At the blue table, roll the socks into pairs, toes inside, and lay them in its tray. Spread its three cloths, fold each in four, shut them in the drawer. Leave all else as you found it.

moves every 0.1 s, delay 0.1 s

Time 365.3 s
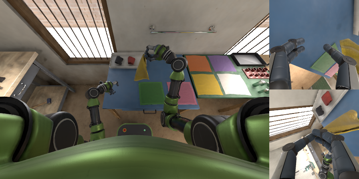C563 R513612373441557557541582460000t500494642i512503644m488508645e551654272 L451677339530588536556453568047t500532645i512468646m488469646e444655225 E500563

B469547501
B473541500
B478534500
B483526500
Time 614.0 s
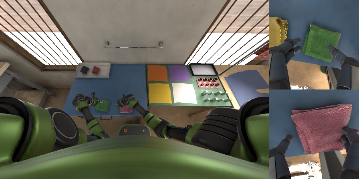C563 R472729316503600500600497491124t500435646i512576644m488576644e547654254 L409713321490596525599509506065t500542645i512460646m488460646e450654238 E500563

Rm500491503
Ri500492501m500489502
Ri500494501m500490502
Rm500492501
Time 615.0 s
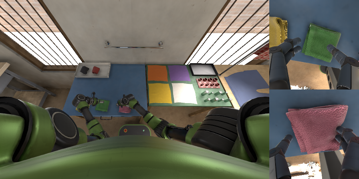C563 R472729316503600500600497492111t500434646i512563647m488562647e546654254 L409713321490596525599509506065t500542645i512460646m488460646e450654238 E500563

R501484499t500504501i500497501m500497501
R502480499500499501500t500502500i500498500m500499500
R504478498t500501500
R507477498500498501500t500505500i500496500m500497500
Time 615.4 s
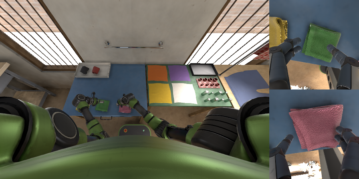C563 R472725316502600500600498492106t500437646i512561647m488560647e547654253 L409713321490596525599509506065t500542645i512460646m488460646e450654238 E500563

R510477497500498501500t500504499i500497499m500497499
R512478496500498501500t500503500i500498500m500499500
R514479496500498501500i500499500m500500499
R515480496500498501500t500502500i500498500m500499500
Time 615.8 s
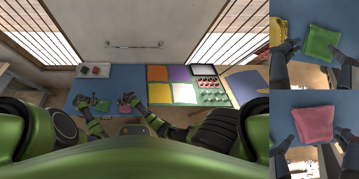C563 R475717315501600500600499494099t500441646i512557647m488558647e550655251 L409713321490596525599509506065t500542645i512460646m488460646e450654238 E500563

R516483496t500507501i500494501m500495501
R514485496500499500500t500501500i500499500m500499500
R510490496500499500500t500504500i500496500m500496500
Rt500500499i500500499m500500499
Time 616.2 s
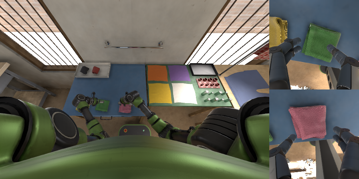C563 R480710314500600500600500496093t500445646i512554647m488556647e553655247 L409713321490596525599509506065t500542645i512460646m488460646e450654238 E500563

R502498499t500502500i500498500m500499500
Rt500499500i500501500
Rt500499500
hold
B497504500
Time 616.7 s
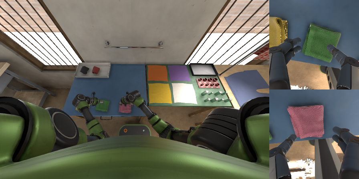C563 R481709314500600500600500497092t500445646i512554647m488555647e554655247 L409713321490596525599509506065t500542645i512460646m488460646e450654238 E500563

B493511500
B487519500
B481527500
B475534501
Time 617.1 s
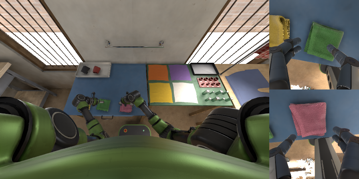C564 R479709312499600500600501497092t500445646i512554647m488555647e551655245 L407713320490596525599509506065t500542645i512460646m488460646e447654236 E500563

B471541501
B468546500
B465550500
B463553501
